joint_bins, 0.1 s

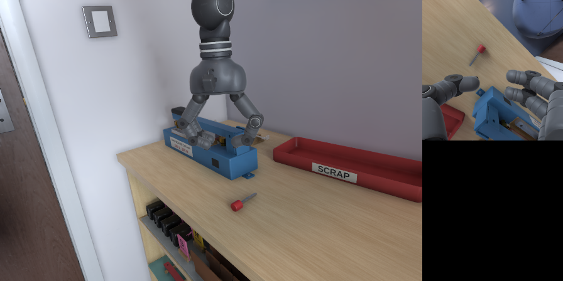R joints 133 35 -119 125 -69 29 51, 604 -151 125, -3 0 -100, -57 82 1, 39, tips 0 -32 158, 15 30 160, -15 30 160. Torso joints 457. Camera 263 -570 339, 56 75 -35, 77 -62 -10

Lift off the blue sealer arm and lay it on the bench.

126 119 130 121 130 131 113 66 128 128 128 128 128 128 128 128 128 129
